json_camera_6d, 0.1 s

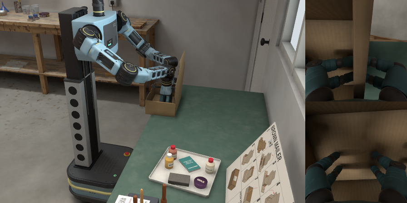R 79 21 1801, -1 89 46, 26 -44 86, 69, tips 18 -43 131, 19 42 131, -19 44 131, -19 -42 131. L 100 -45 1943, -5 87 48, 22 -46 86, 4, tips 19 11 106, 19 -8 102, -19 -8 102, -19 11 104. Base. Camera 1619, 1 -89 -46
{"right": {"position": [0.079, 0.021, 1.801], "rotation": [-0.966, -0.126, 0.227, 0.259, -0.443, 0.858], "gripper": 0.069, "thumb": [0.018, -0.043, 0.131], "index": [0.019, 0.042, 0.131], "middle": [-0.019, 0.044, 0.131], "ring": [-0.019, -0.042, 0.131]}, "left": {"position": [0.100, -0.045, 1.943], "rotation": [-0.975, -0.148, 0.168, 0.218, -0.463, 0.859], "gripper": 0.004, "thumb": [0.019, 0.011, 0.106], "index": [0.019, -0.008, 0.102], "middle": [-0.019, -0.008, 0.102], "ring": [-0.019, 0.011, 0.104]}, "base": [0.000, 0.000, 0.000]}

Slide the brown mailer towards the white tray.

{"right": {"position": [0.078, 0.027, 1.803], "rotation": [-0.966, -0.127, 0.225, 0.258, -0.440, 0.860], "gripper": 0.072, "thumb": [0.018, -0.044, 0.131], "index": [0.019, 0.044, 0.131], "middle": [-0.019, 0.043, 0.131], "ring": [-0.019, -0.044, 0.131]}, "left": {"position": [0.099, -0.031, 1.950], "rotation": [-0.973, -0.160, 0.167, 0.223, -0.465, 0.857], "gripper": 0.000, "thumb": [0.019, 0.007, 0.103], "index": [0.019, -0.003, 0.101], "middle": [-0.019, -0.004, 0.102], "ring": [-0.019, 0.003, 0.101]}, "base": [0.000, 0.000, 0.000]}
